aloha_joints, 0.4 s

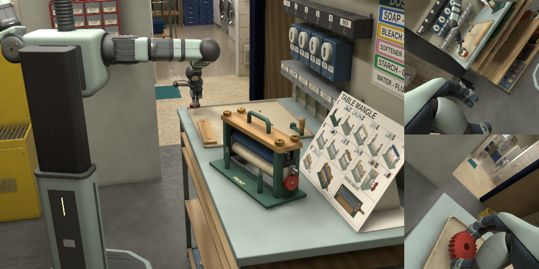R joints 80 74 77 103 32 20 -76, 499 -362 906, 0 0 -100, 100 9 0, 37, tips 12 12 105, 21 62 105, 5 61 105, -8 34 51. L joints 169 21 -40 120 -39 -50 -91, 351 320 1143, 2 0 -100, -25 97 -1, 37, tips 13 -14 104, 20 -64 105, 5 -64 105, -9 -34 55. Torso joints 817. Base. Camera -1559 -811 1605, 91 19 -38, 19 -98 -3
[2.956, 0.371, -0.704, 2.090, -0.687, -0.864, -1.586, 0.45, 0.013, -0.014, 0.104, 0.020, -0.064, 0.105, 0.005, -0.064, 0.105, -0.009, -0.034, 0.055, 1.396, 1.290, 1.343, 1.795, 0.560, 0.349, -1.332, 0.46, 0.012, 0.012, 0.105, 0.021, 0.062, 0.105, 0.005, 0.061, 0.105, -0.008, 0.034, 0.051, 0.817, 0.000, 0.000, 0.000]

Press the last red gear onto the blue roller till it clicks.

[2.956, 0.371, -0.704, 2.090, -0.687, -0.864, -1.586, 0.45, 0.013, -0.014, 0.104, 0.020, -0.064, 0.105, 0.005, -0.064, 0.105, -0.009, -0.034, 0.055, 1.593, 1.398, 1.426, 1.884, 0.814, 0.165, -1.189, 0.27, 0.016, 0.048, 0.092, 0.018, 0.043, 0.100, 0.004, 0.043, 0.098, -0.008, 0.034, 0.049, 0.817, 0.000, 0.000, 0.000]
